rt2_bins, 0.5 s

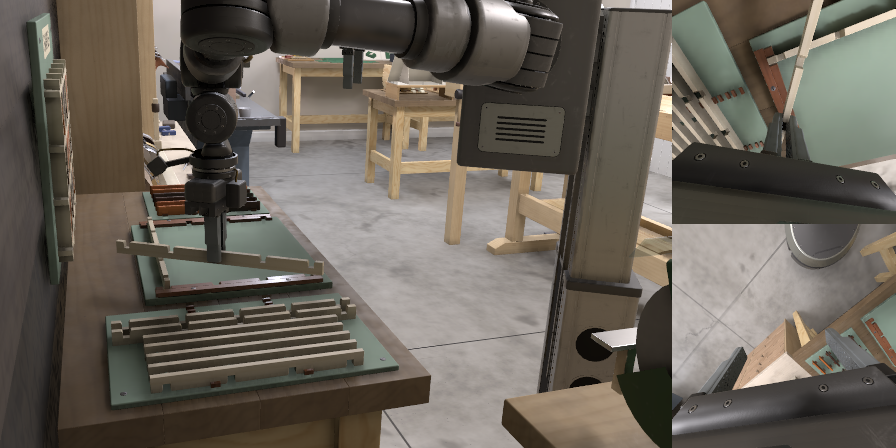R 401 -382 264, 0 0 -100, 0 100 0, 110. L 478 275 65, -1 0 -100, -3 -100 0, 7. Camera 101 1230 437, 19 -93 -30, -98 -21 4

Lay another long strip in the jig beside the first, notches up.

0 128 128 128 128 128 128 0 163 69 128 128 131 25 255
